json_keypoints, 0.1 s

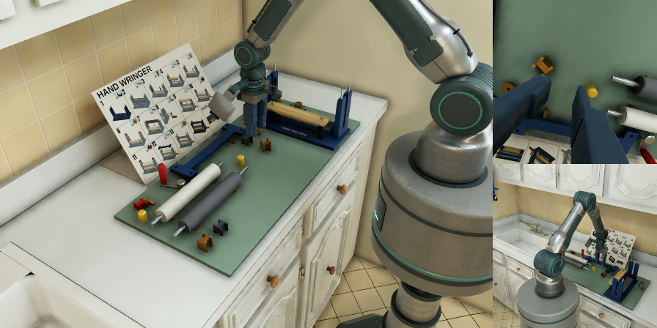R 537 -197 114, 0 2 -100, 35 94 2, 32. Base. Camera 289 936 852, 18 -78 -60, -98 -22 -2
{"arm": {"points": [536.6, -198.7, 234.4, 527.9, -221.5, 114.0, 546.2, -172.3, 114.8]}, "base": [0.0, 0.0, 0.000]}

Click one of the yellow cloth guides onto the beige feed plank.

{"arm": {"points": [560.9, -163.4, 221.6, 552.2, -187.5, 101.5, 570.5, -138.4, 101.7]}, "base": [0.2, 0.2, 0.000]}
